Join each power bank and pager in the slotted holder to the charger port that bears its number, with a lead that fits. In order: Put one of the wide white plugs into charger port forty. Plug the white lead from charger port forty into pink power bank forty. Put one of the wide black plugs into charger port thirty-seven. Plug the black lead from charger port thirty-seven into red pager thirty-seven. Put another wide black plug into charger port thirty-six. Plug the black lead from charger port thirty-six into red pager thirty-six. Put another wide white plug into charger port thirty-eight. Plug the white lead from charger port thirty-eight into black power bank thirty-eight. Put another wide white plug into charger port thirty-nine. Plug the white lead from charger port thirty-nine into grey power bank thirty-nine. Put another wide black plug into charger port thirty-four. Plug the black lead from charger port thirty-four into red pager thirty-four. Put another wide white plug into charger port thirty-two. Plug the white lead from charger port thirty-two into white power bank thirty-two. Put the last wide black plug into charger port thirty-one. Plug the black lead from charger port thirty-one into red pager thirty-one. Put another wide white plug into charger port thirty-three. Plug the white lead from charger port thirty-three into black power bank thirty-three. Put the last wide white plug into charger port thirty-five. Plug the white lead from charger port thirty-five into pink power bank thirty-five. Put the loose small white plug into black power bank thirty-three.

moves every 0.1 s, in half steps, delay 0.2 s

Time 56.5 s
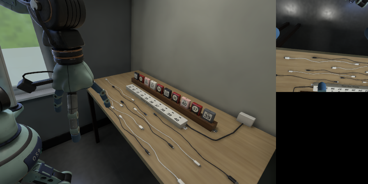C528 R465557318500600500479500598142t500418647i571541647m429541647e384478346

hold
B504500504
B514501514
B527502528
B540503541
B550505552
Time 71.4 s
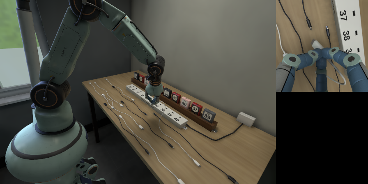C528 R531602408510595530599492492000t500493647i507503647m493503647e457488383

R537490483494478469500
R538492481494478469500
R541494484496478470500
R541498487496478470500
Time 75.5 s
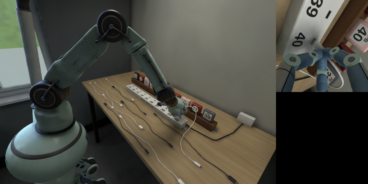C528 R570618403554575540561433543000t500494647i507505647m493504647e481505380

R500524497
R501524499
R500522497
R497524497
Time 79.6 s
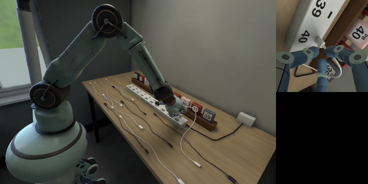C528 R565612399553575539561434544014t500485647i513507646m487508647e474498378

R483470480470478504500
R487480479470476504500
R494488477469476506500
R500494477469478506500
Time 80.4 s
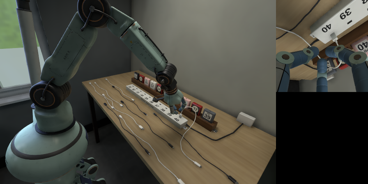C528 R559603389538590519544464582014t500485647i513507646m487508647e467493379

R504504476470478504500
R505504477470478504500
R505504477470478504500
R507504476470478504500
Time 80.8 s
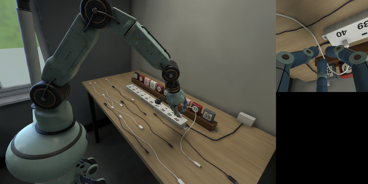C528 R560604383533594504530485594014t500485647i513507646m487508647e469495380

R505506477470478504500
R505506477470478504500
R507506476470478504500
R507506476470478504500
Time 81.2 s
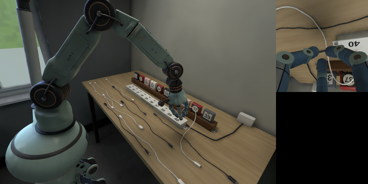C528 R561605377530595489514508599014t500485647i513507646m487508647e471497382

R507508476470478504500
R507508476470478504500
R507508476470478504500
R505510475470478504500
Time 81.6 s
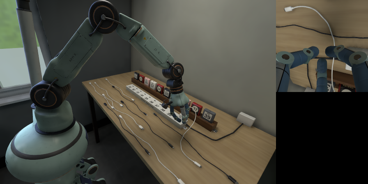C528 R563606372530592473496529596014t500485647i513507646m487508647e474499383

R505514472470478504500
R505514472470478504500
R507516470470478504500
R508522466472480503500
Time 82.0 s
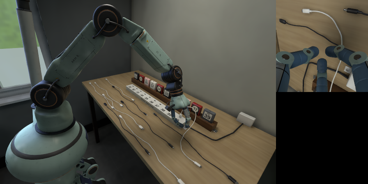C528 R564608366532586460482547587014t500485647i513507646m487508647e476501384

R508528460469478503500
R511540452472480503500
R515560442475482503500
R512558450483486503500
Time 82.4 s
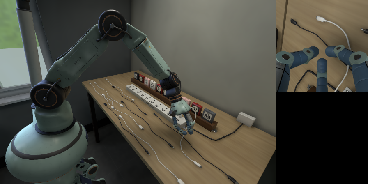C528 R566613358537577448467563570014t500485647i513507646m487508647e480505385

R505530475
R500506494
hold
hold
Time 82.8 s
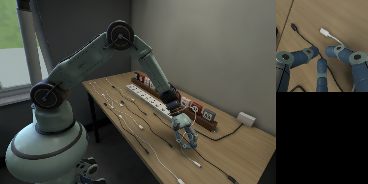C528 R568622349540571442459570558014t500485647i513507646m487508647e486512383

R503526460499484499500
R504550428499470499500
R501550442500478500500
R501530479
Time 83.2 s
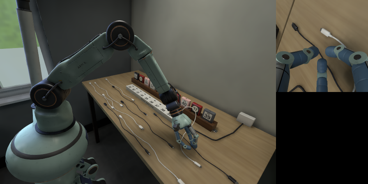C528 R569626344545570445455571554014t500485647i513507646m487508647e488514378

R501516499500498500500
R501512499
R501510496
R503506497
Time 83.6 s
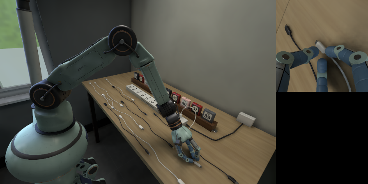C528 R569632339549571448452571551014t500485647i513507646m487508647e490516376

R503502497
R503502497
R504502496
R504502496m500501500
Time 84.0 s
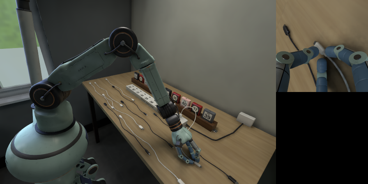C528 R570633338549571448452571551014t500485647i513507646m487507647e490517376

R503504497
R501508499
Ri500501501
Ri500502501
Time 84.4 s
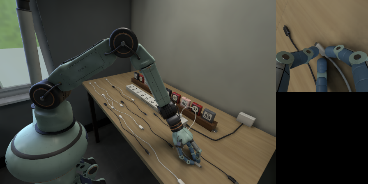C528 R570633338549571448452571551013t500485647i513507646m488507646e491517376

Ri500503501m499503501
Ri500504502m499504502
Rt500505500i496501501m503501501
R501508499i496500501m503500501
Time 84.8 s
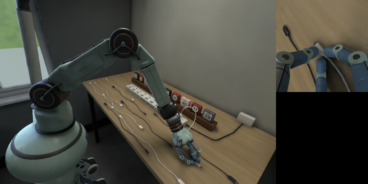C528 R570633338549570448452571551012t500485647i513505646m488505646e491518376

R501510499t500505500i495499500m504499500
R501510499t500505500i495500501m504500501
Rt500505500i495500501m504500501
R501508499t500506500i495500501m504501501
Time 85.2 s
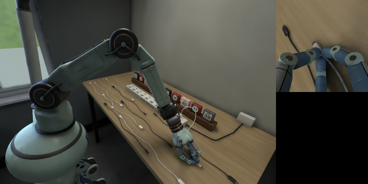C528 R570634338549570448452571551003t500490647i509502646m491503646e491518376

Rt500501499i500503500m505500500
Rm506500500
Rm506500500
Rt500508496i493500497m506500497
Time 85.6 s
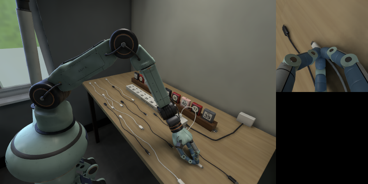C528 R570634338549570448452571551000t500490648i507500647m493501647e491518376

Rt500510496i490498496m507499495
hold
hold
hold
hold
